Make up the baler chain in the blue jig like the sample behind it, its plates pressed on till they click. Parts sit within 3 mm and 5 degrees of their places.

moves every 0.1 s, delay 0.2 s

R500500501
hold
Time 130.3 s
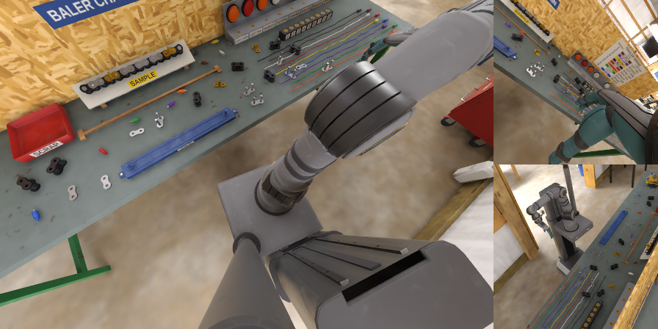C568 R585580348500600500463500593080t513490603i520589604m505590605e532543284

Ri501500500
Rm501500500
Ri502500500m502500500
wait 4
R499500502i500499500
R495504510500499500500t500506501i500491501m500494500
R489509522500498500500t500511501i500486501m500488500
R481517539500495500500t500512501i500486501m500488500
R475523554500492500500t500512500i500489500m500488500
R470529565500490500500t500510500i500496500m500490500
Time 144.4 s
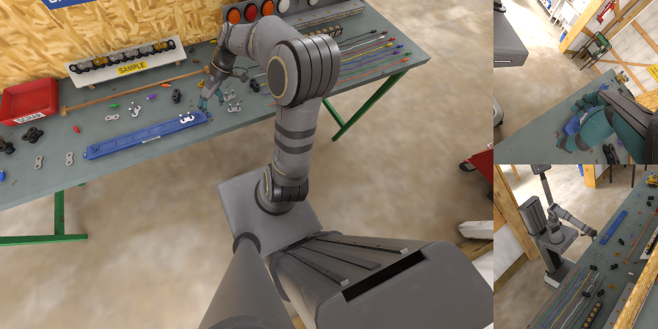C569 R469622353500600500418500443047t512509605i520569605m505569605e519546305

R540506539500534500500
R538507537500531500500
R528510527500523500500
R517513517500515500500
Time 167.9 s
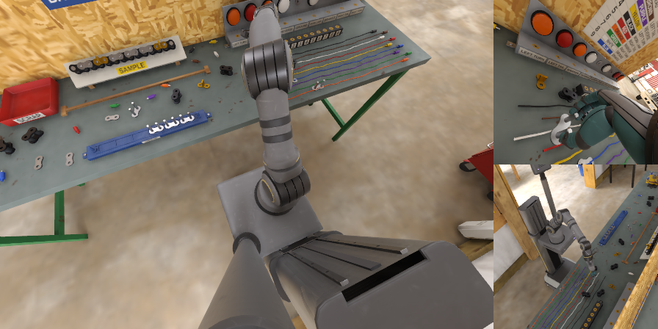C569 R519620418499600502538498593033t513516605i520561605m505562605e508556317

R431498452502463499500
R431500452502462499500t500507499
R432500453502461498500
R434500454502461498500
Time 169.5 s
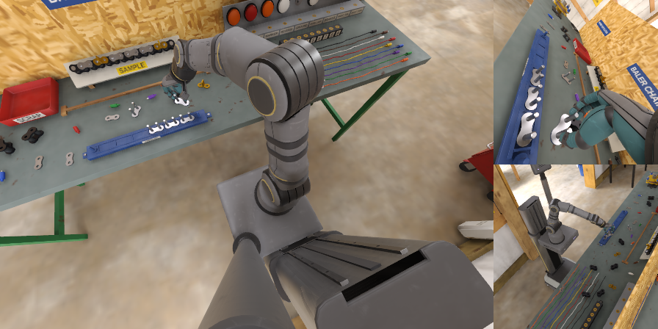C569 R433618360500599513403497525033t513516605i520561606m505562605e511544297

R431500452502467496500
R433503454502470497500
R438506457502474497500
R451514465501480498500
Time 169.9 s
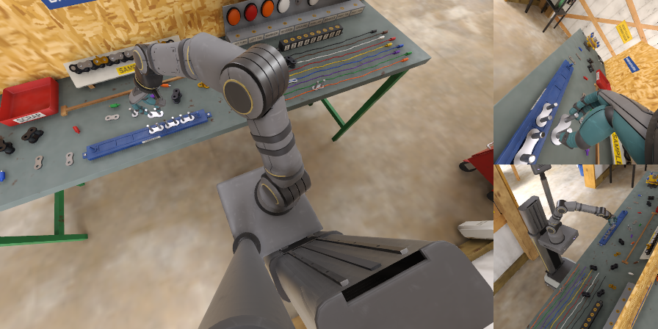C569 R411618345499599515401502485033t513516605i520561606m505562605e502549302

R468523477501487498500
R484527488501493499500
R494525496
R498517499
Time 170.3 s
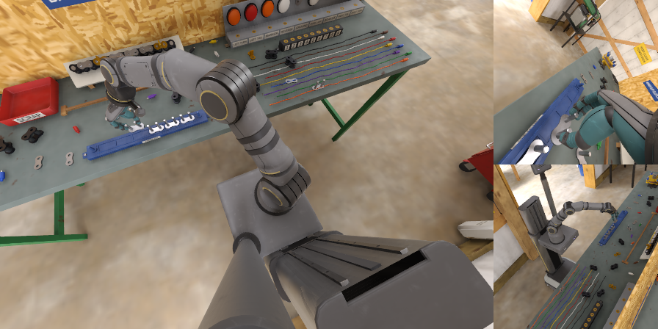C569 R396623334499599516407505464033t513516605i520561606m505562605e490557306

R501510500
hold
hold
R501499501
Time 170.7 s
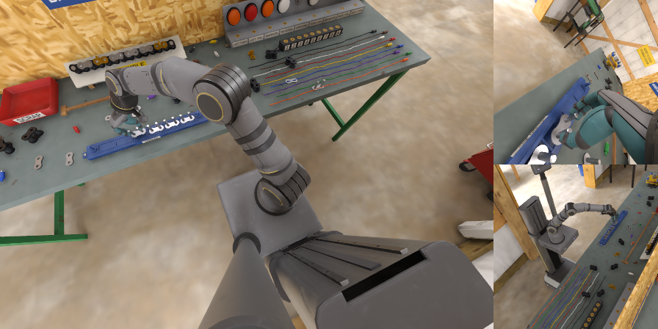C569 R395629334499599517407506463033t513516605i520561606m505562605e487560307

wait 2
R501501501498501501500
R501503501496501501500
R501505502
R501505501498501501500
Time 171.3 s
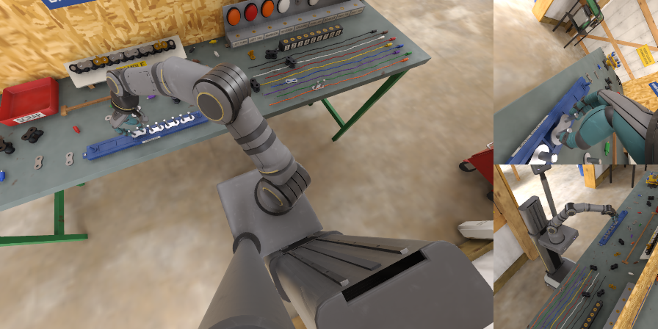C569 R395629334499599516407505463033t513516605i520561606m505562605e487560308

R501503499499501501500
R500502497499502501500
R500500498496502500500
R500500501492501499500
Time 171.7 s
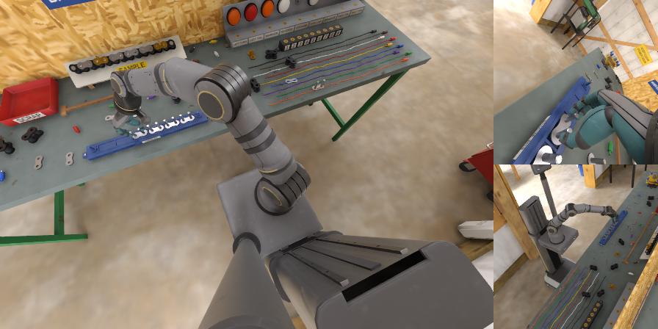C569 R395631333498599514407503464033t513516605i520561606m505562605e488561309

R500500504489500499500
R500500506487500499500
hold
R501499503494500500500
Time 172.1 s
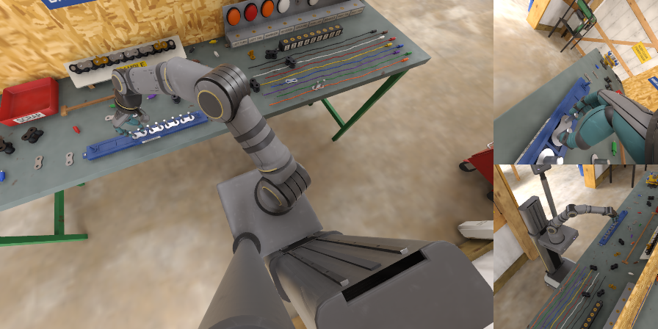C569 R394631333499600505406501465033t512516605i520561606m505562605e487563310

R501499501
hold
hold
Rt500506499i500497499m501498500
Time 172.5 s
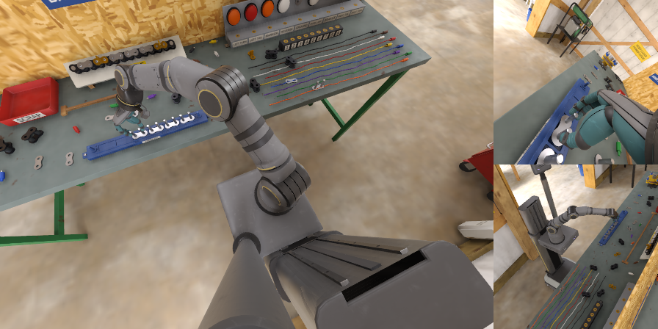C569 R394631334499600498406499465033t512516605i520561606m505562605e486565313

Rt500502500i500499500m500499500
Rt500499500i500501500m500501500
R501496500t500499500i500502500m500501500
R501488500t500498500i500502500m500502500
R504479501t500498500i500503500m500503500
